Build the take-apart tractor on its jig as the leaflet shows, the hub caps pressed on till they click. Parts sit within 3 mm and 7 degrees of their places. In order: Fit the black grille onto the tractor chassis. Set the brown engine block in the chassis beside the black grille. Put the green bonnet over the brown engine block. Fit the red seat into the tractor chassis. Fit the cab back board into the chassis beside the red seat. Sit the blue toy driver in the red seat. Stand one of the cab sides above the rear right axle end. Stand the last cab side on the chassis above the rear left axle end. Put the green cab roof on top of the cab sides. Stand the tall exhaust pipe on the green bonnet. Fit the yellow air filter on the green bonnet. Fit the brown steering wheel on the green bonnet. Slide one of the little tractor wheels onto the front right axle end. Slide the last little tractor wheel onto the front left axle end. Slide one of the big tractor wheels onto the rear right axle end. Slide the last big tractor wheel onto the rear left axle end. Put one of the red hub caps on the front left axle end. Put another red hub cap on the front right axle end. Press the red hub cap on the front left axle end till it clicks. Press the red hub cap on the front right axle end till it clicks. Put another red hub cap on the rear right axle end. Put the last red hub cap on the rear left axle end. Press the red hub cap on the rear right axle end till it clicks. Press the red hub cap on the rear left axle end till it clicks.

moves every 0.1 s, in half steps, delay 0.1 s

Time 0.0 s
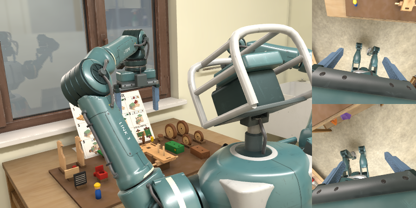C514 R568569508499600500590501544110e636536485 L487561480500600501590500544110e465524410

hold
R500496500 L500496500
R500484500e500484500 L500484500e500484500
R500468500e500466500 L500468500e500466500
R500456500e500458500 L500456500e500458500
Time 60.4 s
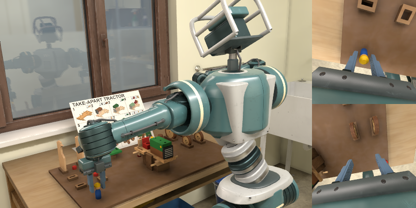C514 R551616619497600500582502557062e625555636 L442643512500600500581500558030e461567442

hold
hold
L501492502
L503476508
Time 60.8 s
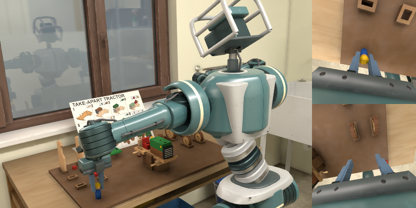C514 R551616619497600500582502557062e625555636 L442643512500600500581500558022e461567442

L513464520
L529458546
L543456568
L550460577
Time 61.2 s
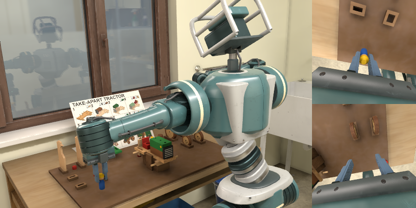C514 R551616619497600500582502557062e625555636 L446635519500600500581500558022e459566444

L551464579
L554466582
L554472582e462466596
L556474585
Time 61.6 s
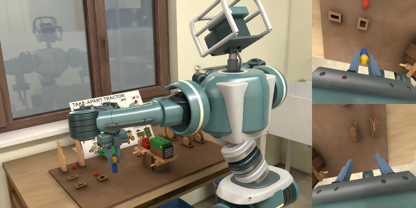C514 R551616619497600500582502557062e625555636 L457627537500600500581500558022e449562460

L553476585
L553480585
L552482583
L556482585e502474613
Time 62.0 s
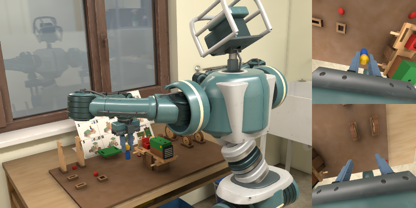C514 R551616619497600500582502557062e625555636 L469622555500600499581501558022e442554483

L556484585e511476612
L553484585500500500500e516478602
L552486581e523486598
L548490574e525490584
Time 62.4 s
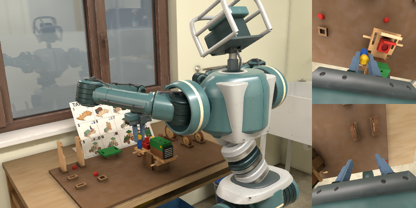C514 R551616619497600500582502557062e625555636 L480618574500600499581501558022e444549508

L539494559
L525498541
L515500524
L506500511
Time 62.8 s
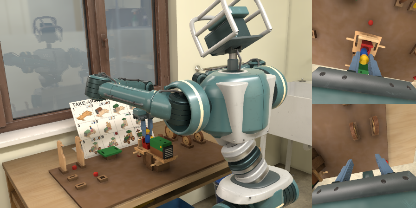C514 R551616619497600500582502557062e625555636 L488617585500600499581501558022e448548523

hold
hold
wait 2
L499500498
L498500497
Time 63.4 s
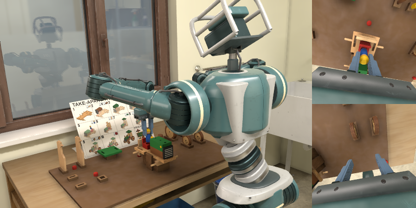C514 R551616619497600500582502557062e625555636 L488617586500600499581501558022e449548524

hold
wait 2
L500502500
L501506502
L501510502502500499500
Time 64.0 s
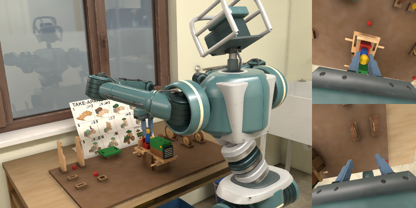C514 R551616619497600500582502557062e625555636 L488617586500600499581501558022e449548524

L500512500
L499512498
L500510500
L500508500
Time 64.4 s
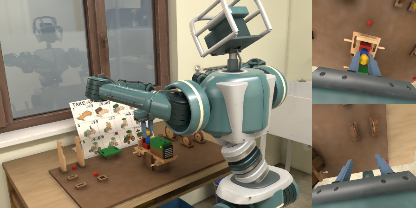C514 R551616619497600500582502557062e625555636 L488620586500600500581500558022e449549524

L500508500
L500506500
hold
hold
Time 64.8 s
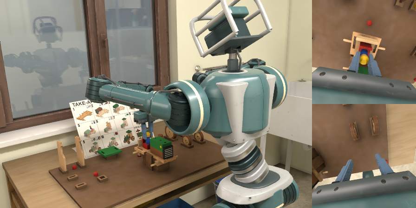C514 R551616619497600500582502557062e625555636 L488621586500600500581500558022e448550524

L500500500500500500514
hold
hold
hold
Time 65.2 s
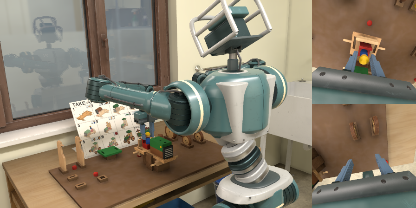C514 R551616619497600500582502557062e625555636 L488621586500600500581500558036e448550524

hold
L500486500
L500466500
L497448500
L490438500e502466486
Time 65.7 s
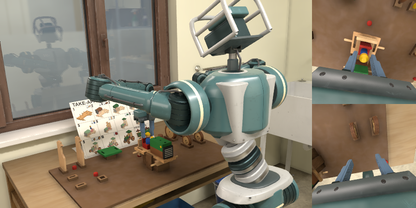C514 R551616619497600500582502557062e625555636 L488618586500600500581500558036e448549523

L458452501502500503500
L423480500505500504489
L398498501508500504500
L396504500506500505500
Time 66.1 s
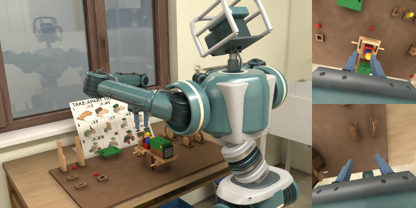C514 R551616619497600500582502557062e625555636 L479608586499600502581500558034e447545517

L396506500508500507500
L394506502508500507500e489510466
L394506502506500505500e492506469
L394506502508500507500e494508475
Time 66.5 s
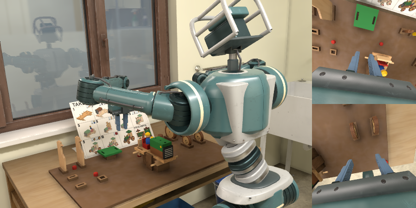C514 R551616619497600500582502557062e625555636 L456610586495600508581500558025e444548508

L396506500508500507500
L397504502508500507500
L397504502509500506500
L397506502508500504500
